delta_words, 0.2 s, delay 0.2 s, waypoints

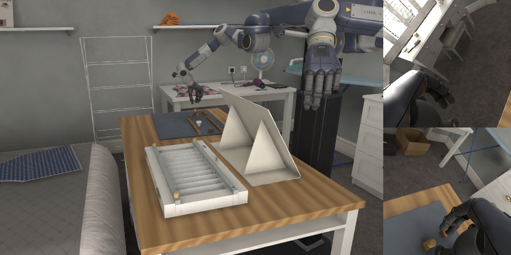R 12 397 1732, 0 100 0, 70 0 72, 23, tips 15 28 124, 24 66 126, 6 66 126, -10 40 66, -22 39 59. L 287 163 672, 0 100 0, 29 0 96, 21, tips 14 -29 124, 24 -65 126, 6 -65 125, -10 -40 66, -21 -39 60. Base. Camera 490, -1 31 95, 100 2 0

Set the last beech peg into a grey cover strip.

R down 37 away 1t500500500i500500500m500500500r500500500l500500500 L near 1 tipaway 0 open 1t500500500i500500500m500500500r500500499l500500500 B500500500
